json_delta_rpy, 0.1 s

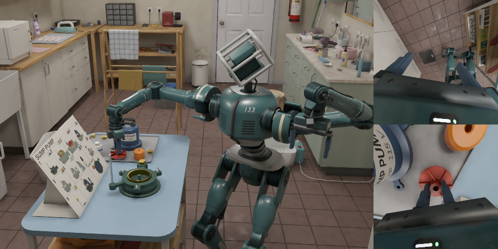R 348 -545 43, 0 1 -100, 43 90 1, 27. L 331 402 319, 0 0 -100, 0 -100 0, 110. Base. Camera 1560 784 924, -74 -55 -39, -59 80 0

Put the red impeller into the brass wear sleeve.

{"right": {"position": {"x": 7.2, "y": 13.3, "z": 8.4}, "rotation": {"roll": 0.0, "pitch": -0.1, "yaw": -0.9}, "grip": 0.00}}
